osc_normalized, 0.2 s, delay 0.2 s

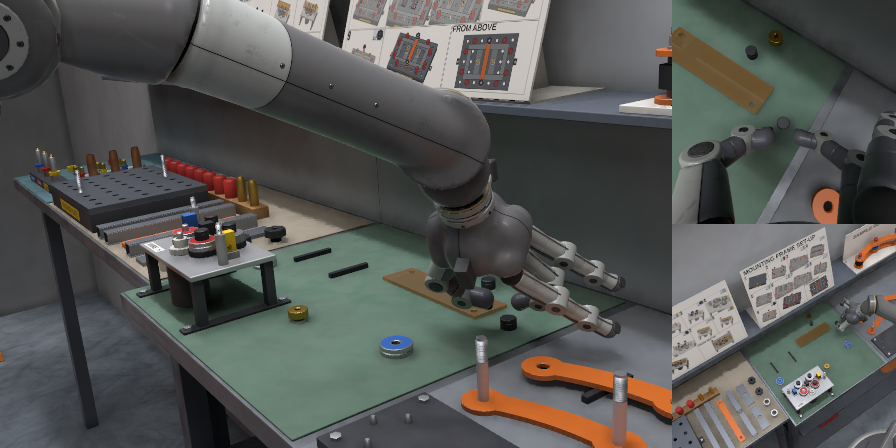R 631 -390 38, 56 5 -83, 16 -99 6, 20, tips 0 -23 158, 30 122 159, 0 21 160, -30 122 159. Base. Camera -132 -750 388, 76 60 -27, 60 -80 -9

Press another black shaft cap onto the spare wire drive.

[0.049, 0.001, -0.056, 0.000, 0.000, 0.000, 0.67, 0.000, 0.000, 0.000, 0.000, 0.000, 0.000, 0.000, 0.000, 0.000, 0.000, 0.000, 0.000, 0.000, 0.000, 0.000]
